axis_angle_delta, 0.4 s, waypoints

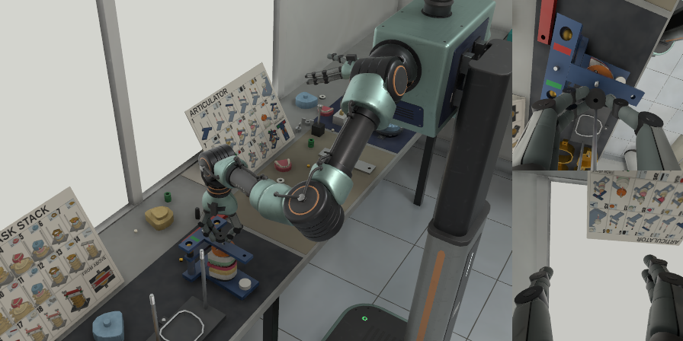R 474 -244 1135, 97 4 -25, -7 99 -12, 126, tips 0 -75 146, 12 74 147, -12 74 147. L 356 438 971, 1 -1 -100, -97 -26 0, 20, tips 0 18 145, 12 -19 147, -12 -18 146. Base. Camera -378 1319 2019, 47 -66 -59, -82 -58 0

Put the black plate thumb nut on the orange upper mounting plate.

right position: 0.0 0.0 0.0; thumb: 0.0 0.0 0.0
left position: 0.2 -0.9 -0.4; rotation: -0.65 -0.76 0.03 0.7; gripper: 0.5; thumb: 0.0 -1.5 -0.5; index: 0.0 1.4 -0.5; middle: 0.0 1.1 -0.4
